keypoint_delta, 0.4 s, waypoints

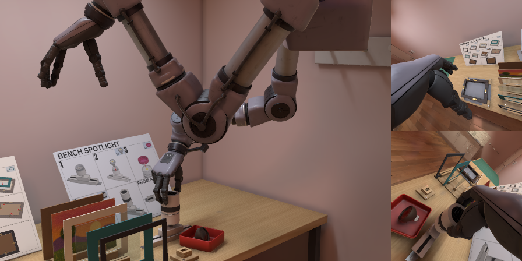R -81 496 1521, 0 100 0, -56 0 -83, 51, tips 15 14 124, 24 80 125, 5 80 125, -12 42 56, -28 40 51. L -256 99 1099, 0 100 0, 99 0 -13, 96, tips 15 12 123, 26 -105 124, 5 -106 125, -16 -106 122, -40 -102 103. Base. Camera 632, 0 19 98, 100 1 0

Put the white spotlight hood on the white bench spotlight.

R501501499506500475494500527t503532492i499482497m500483496r500500500l500499501 L500500500 B500500500
